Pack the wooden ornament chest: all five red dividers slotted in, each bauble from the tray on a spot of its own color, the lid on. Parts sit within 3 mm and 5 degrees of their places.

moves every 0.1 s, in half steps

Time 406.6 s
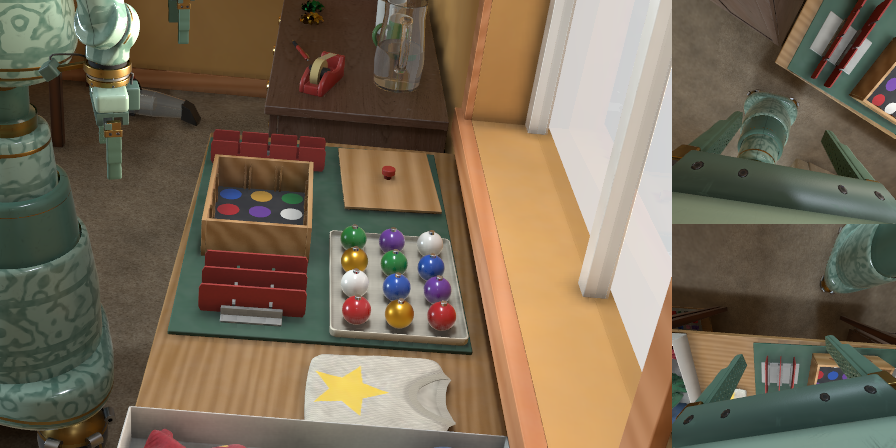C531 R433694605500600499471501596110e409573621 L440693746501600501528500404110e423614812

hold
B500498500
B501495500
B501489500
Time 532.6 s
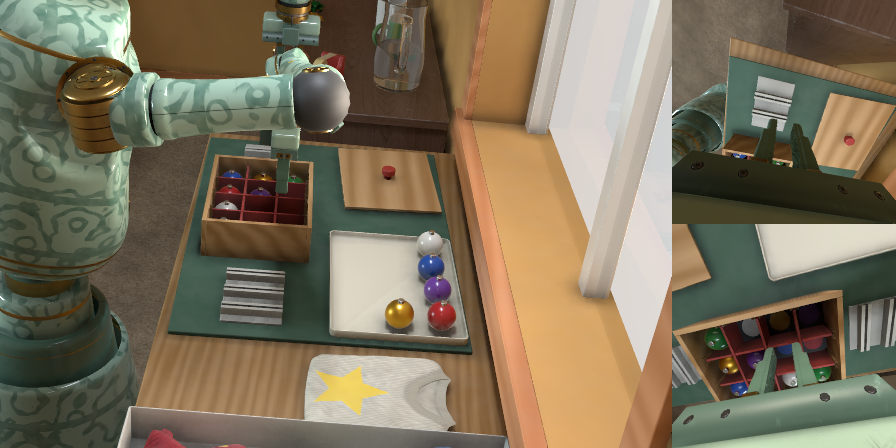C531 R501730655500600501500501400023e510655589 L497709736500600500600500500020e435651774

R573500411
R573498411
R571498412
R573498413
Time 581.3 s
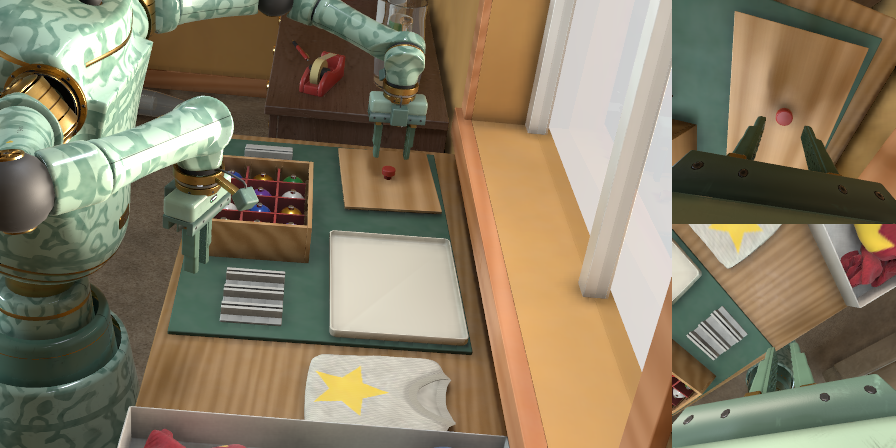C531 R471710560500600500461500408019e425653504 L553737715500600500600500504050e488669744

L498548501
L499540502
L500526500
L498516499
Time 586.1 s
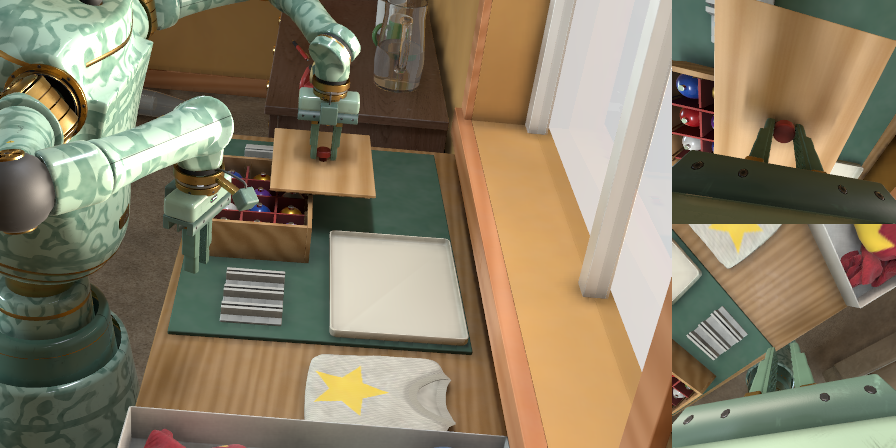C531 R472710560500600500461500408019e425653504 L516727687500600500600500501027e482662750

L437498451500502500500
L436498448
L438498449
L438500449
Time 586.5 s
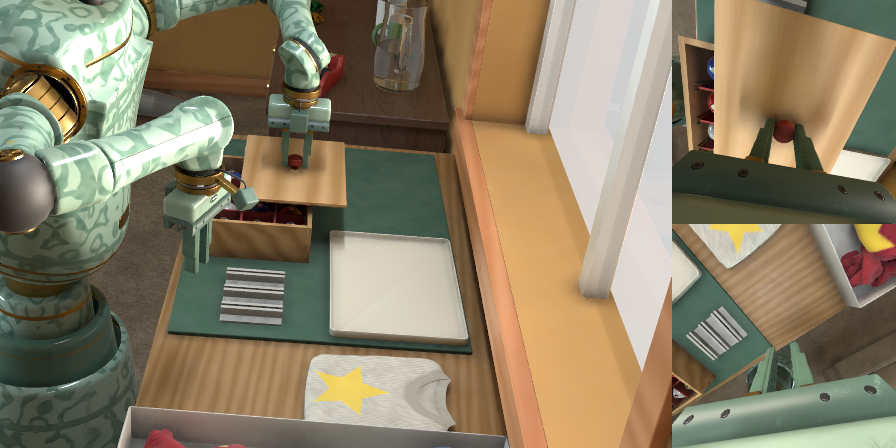C531 R471710560500600500461500408019e425653504 L503727676501600500600499500027e486663746

L437500451
L445498459
L457498467
L473502480
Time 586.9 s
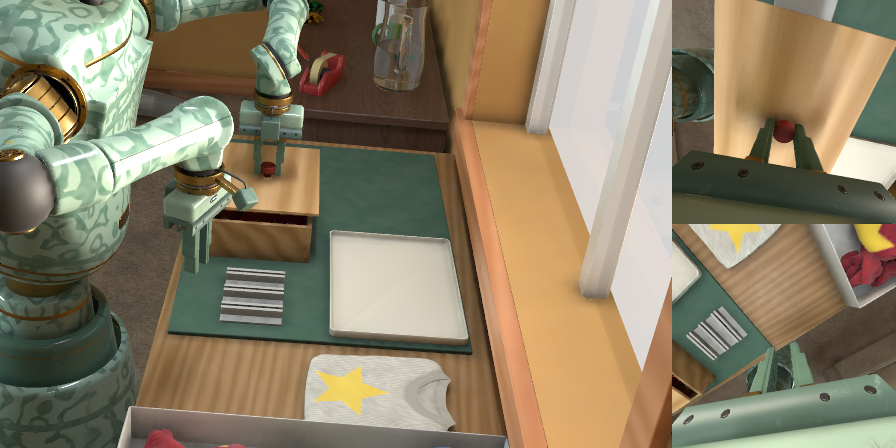C531 R471710560500600500461500408019e425653504 L491728668501600500600499500027e490664740

L486506490
L495510496
L498512499
L499512502
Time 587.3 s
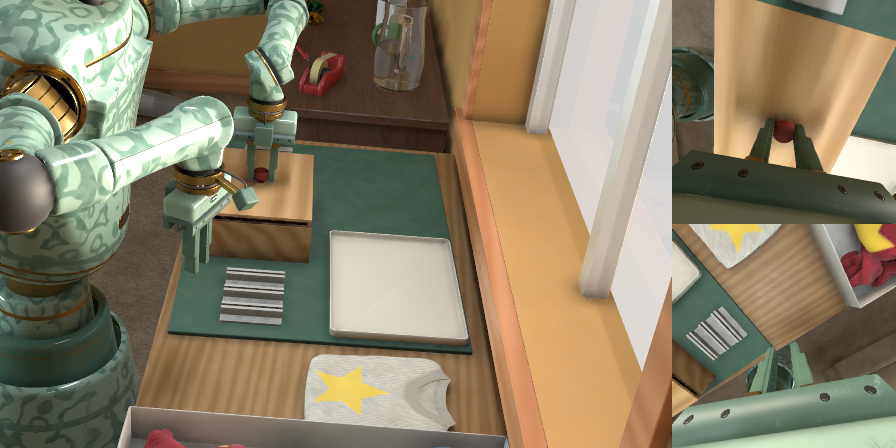C531 R472710560500600500461500408019e425653504 L489730666500600500600500500027e491666738

L499512502
L500510500
L500508500500500500523
hold
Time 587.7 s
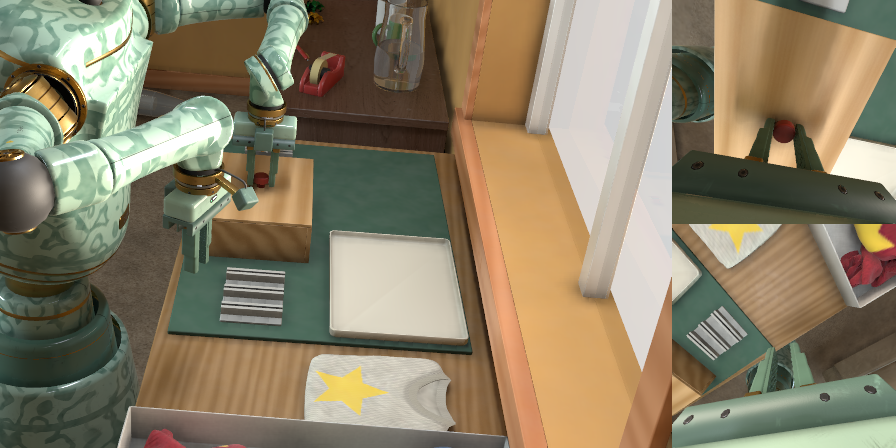C531 R471710560500600500461500408019e425653504 L490732666500600500600500500041e491667738

hold
hold
hold
hold
L498486499
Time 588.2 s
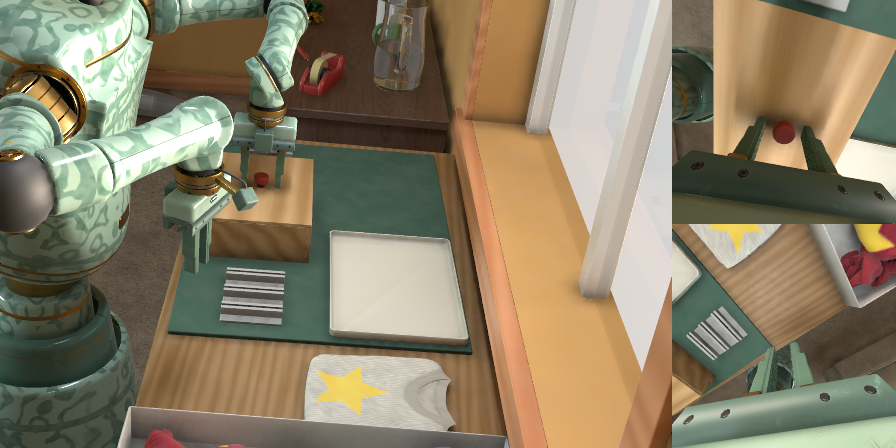C531 R471710560500600500461500408019e425653504 L490732666500600500600500500050e491667738

L498470499
L499444502
L500424506
L503416526
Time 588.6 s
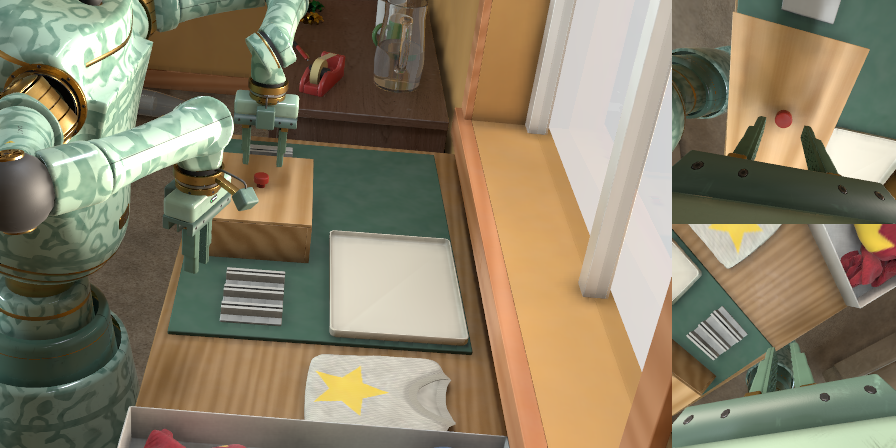C531 R471710559500600500461500408019e425653504 L490720667500600500600500500050e490661739

L503424547
L506448574
L507472593500500500500
L508490596
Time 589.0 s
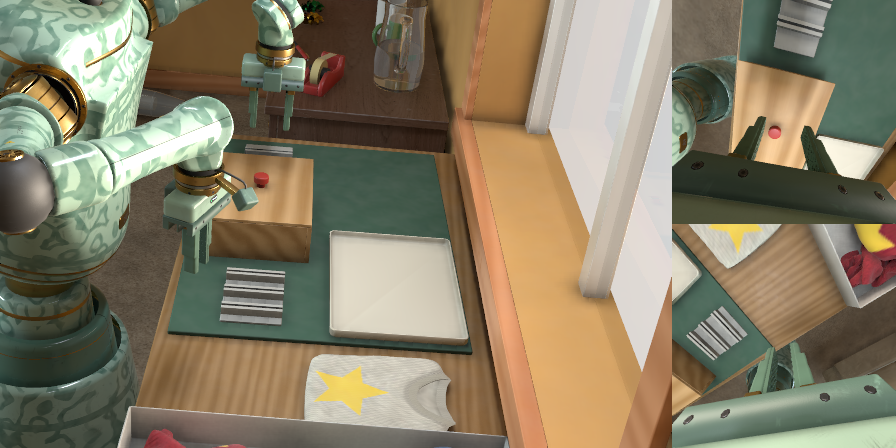C531 R471710560500600500461500408019e425653504 L491710684500600499600500500050e479656753

L506498587
L504500566
L502500542
L501502519
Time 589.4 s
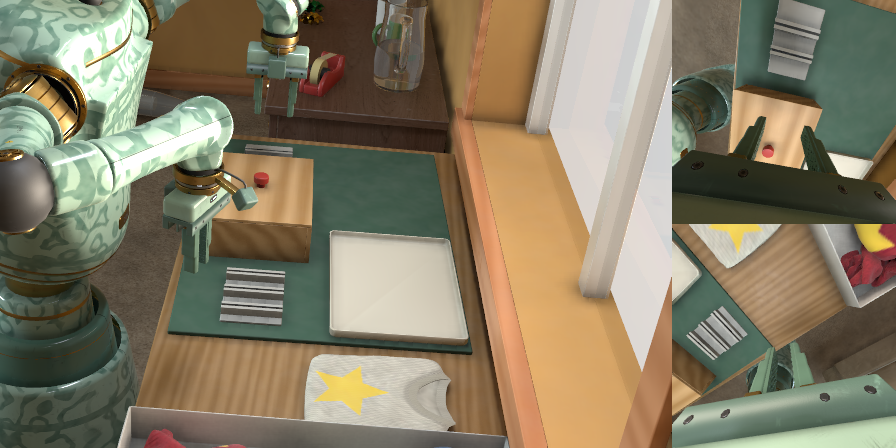C531 R471710560500600500461500408019e425653504 L493710696500600499600500500050e467657764

hold
L500500500
hold
hold
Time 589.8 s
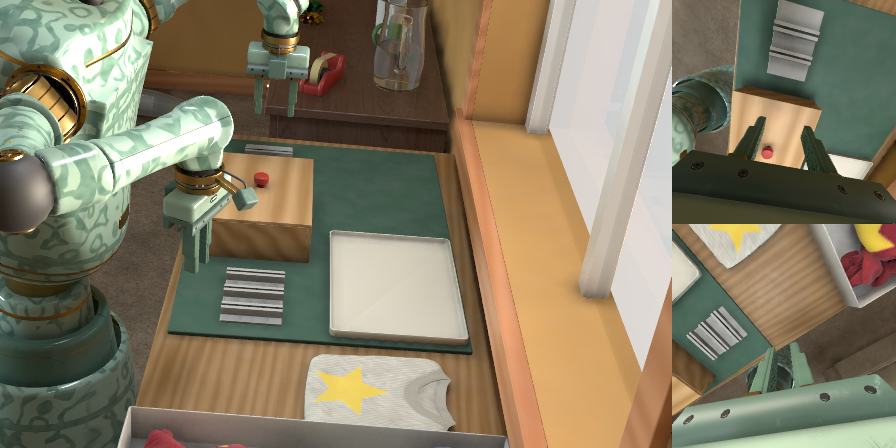C531 R471710560500600500461500408019e425653504 L493710696500600500600500500050e467657764

hold
hold
hold
hold
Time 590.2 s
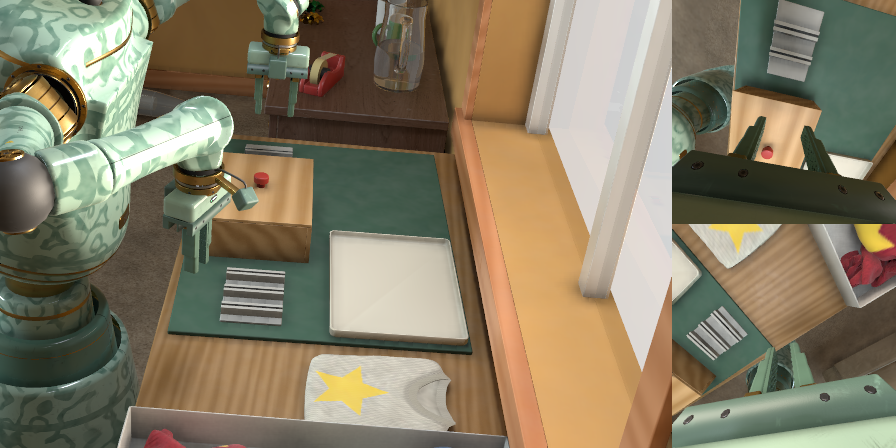C531 R471710560500600500461500408019e425653504 L493710696500600500600500500050e467657764

done
